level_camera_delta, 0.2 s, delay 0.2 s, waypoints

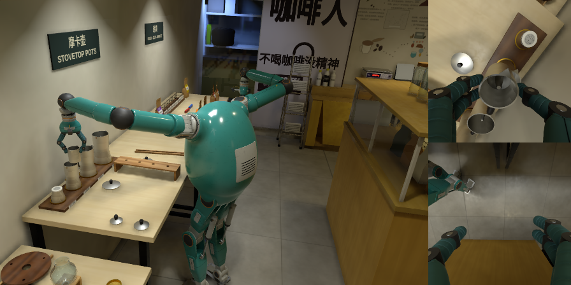R 226 626 2126, 1 100 -1, 11 0 99, 100, tips 0 -60 145, 12 58 146, -12 58 147. L -625 652 1377, 1 100 0, -95 1 -33, 46, tips 0 32 145, 12 -31 146, -12 -31 147. Base. Camera 1734, 2 39 92, 100 -5 0

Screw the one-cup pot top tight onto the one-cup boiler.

R499500501500500500501t500499500i500500500m500500500 L447522426499475500486t500476492i500519495m500520495 B499500500
